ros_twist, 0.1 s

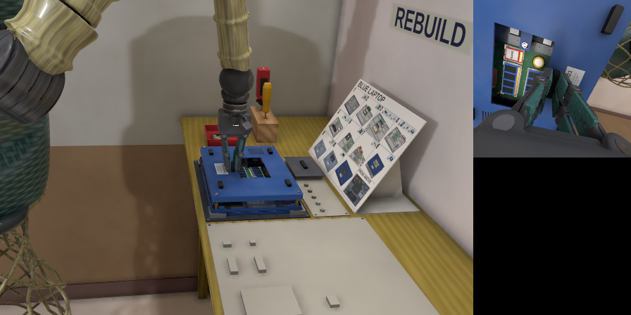R 609 -224 71, -1 0 -100, -81 58 0, 12. Camera -240 -1053 607, 66 63 -40, 71 -71 5

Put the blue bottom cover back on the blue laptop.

twist: {linear: {x: 0.000, y: -0.008, z: -0.021}, angular: {x: 0.01, y: 0.01, z: 0.04}}
gripper: {position: 0.000}
